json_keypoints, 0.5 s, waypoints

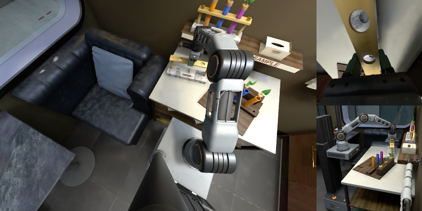R 583 250 138, 0 0 -100, 98 21 0, 46. Base. Camera -10 193 701, 33 17 -93, 47 -88 0
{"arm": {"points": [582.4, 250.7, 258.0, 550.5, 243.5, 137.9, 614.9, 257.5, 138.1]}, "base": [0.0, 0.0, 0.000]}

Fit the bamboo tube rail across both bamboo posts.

{"arm": {"points": [582.0, 249.6, 233.7, 552.5, 242.8, 113.6, 612.1, 255.8, 113.7]}}
